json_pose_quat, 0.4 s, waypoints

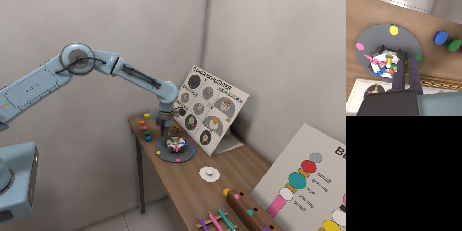R 694 2 70, -6 0 -100, -43 90 2, 8. Base. Camera 403 -667 596, 38 77 -51, 90 -43 3
{"arm": {"position": [0.694, 0.002, 0.070], "rotation": [0.030, 0.222, -0.974, -0.005], "gripper": 0.008}, "base": [0.000, 0.000, 0.000]}

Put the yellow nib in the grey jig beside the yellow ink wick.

{"arm": {"position": [0.684, -0.033, 0.060], "rotation": [0.044, 0.006, -0.999, 0.002], "gripper": 0.005}}
